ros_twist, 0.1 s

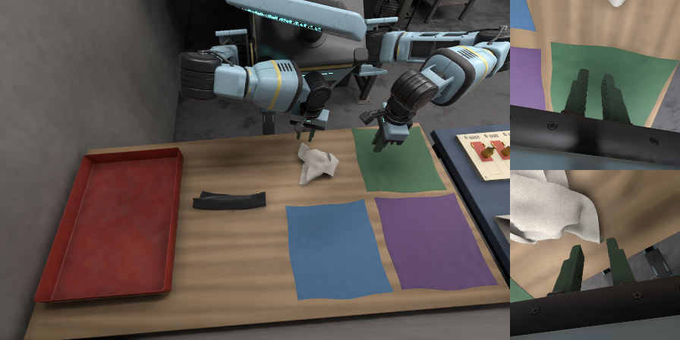R 347 -23 922, 0 0 -100, -36 -93 0, 30. L 453 170 989, 1 -1 -100, -99 17 -1, 18. Base. Camera 863 -209 1597, -51 0 -86, 7 100 -4

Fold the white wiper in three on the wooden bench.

right_twist: {linear: {x: -0.008, y: 0.010, z: -0.005}, angular: {x: -0.04, y: 0.02, z: -0.06}}
right_gripper: {position: 0.030}
left_twist: {linear: {x: 0.000, y: 0.000, z: 0.000}, angular: {x: 0.00, y: 0.00, z: 0.00}}
left_gripper: {position: 0.018}
cmd_vel: {linear: {x: 0.000, y: 0.000}, angular: {z: 0.00}}
